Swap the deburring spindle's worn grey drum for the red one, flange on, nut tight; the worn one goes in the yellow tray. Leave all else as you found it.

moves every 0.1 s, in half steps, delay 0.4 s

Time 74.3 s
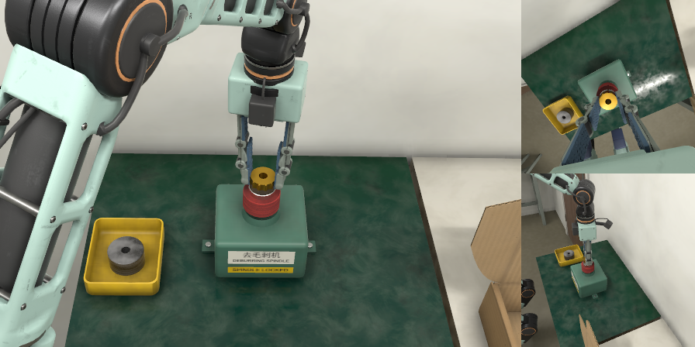C544 R506676434500600500596500472035e471568363

R498500499502610501500
R498500499502610501500
R498500499502608501500
R496500499502608501500
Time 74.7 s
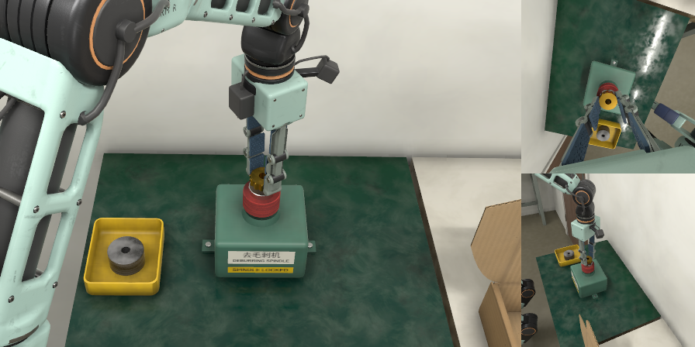C544 R506676434500600500543500410035e467568365

R496500499502612500500
R498500500502612500500
R498500500502610500500
R498500500502608500500
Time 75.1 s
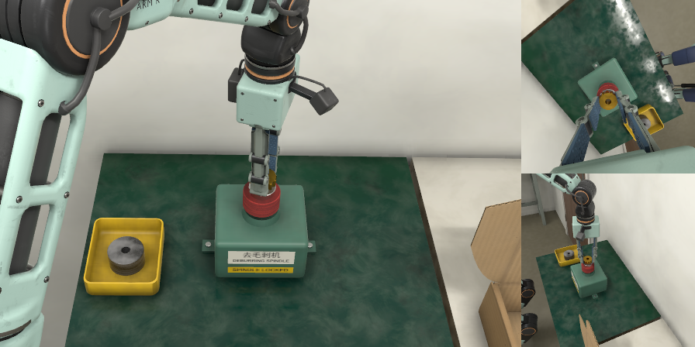C544 R506676434500600499463499407035e462569368

R498500500502604500500e484500504
R498500500502566500500
hold
hold
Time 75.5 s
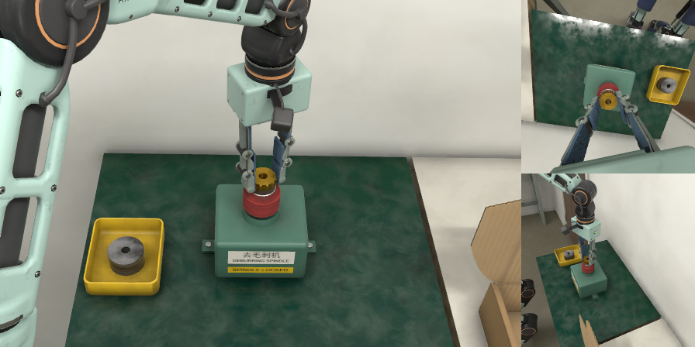C544 R506676434500600499406499466035e458569371

hold
R498500500502498500514
R498500500502488500500
R498500500501450498500
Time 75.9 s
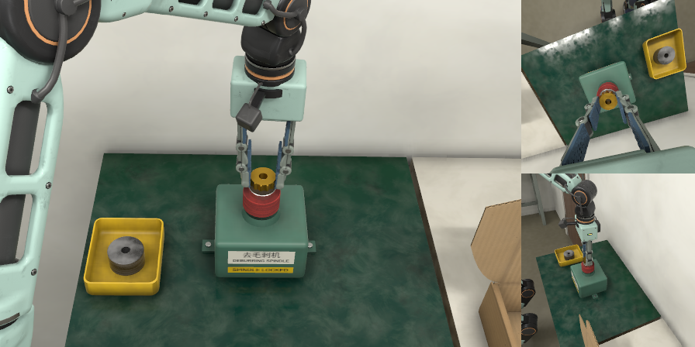C544 R506676434499600499400499505035e456570372

R502500500501412498500
R502500500500394500500
R502500500500390500500
R500500500500390500500
R500500500500390500500
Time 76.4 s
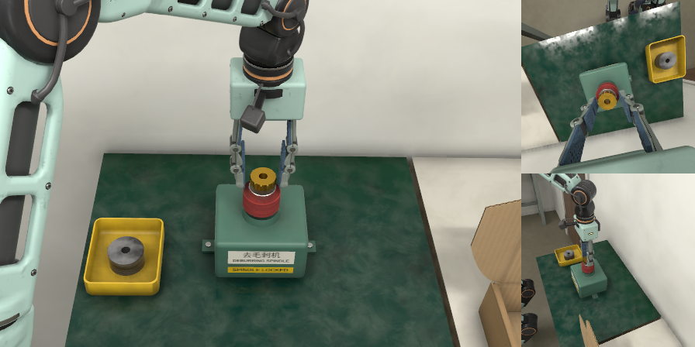C544 R506676434500600500401500488049e456569371

R500500500500392498500
R500500500500390498500
R500500500498390500500
R502500501498392500500
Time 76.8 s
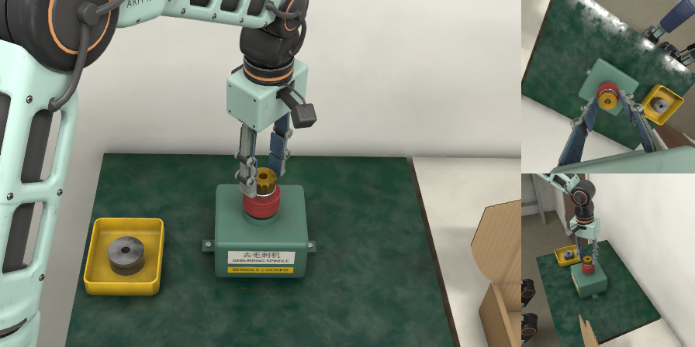C544 R506676434500600500441500419049e461568368

R500500500500390500500
R498500500500392500500
R500500500500392500500
R502500500500390500500
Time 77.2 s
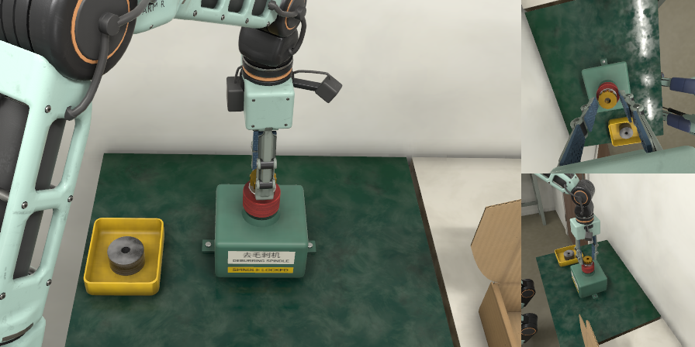C544 R506676434500600500520500402049e465568366

R500500500500390500500
R498500500500392498500
R500500500500390498500e526504488
R500500500500390500500
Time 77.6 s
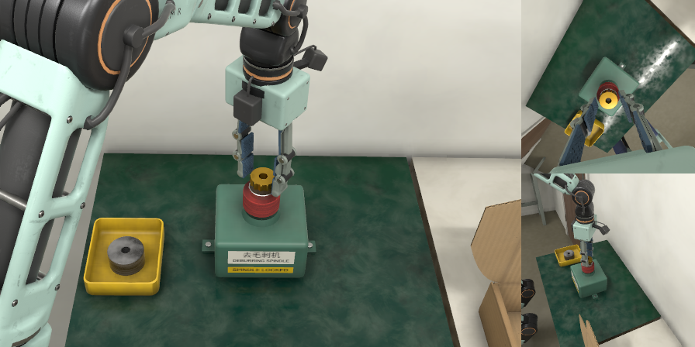C544 R506676434500600500585500448049e469568364

R502500500500392500500
R500500500500390498500
R500500500500390498500
R500502500498392500500
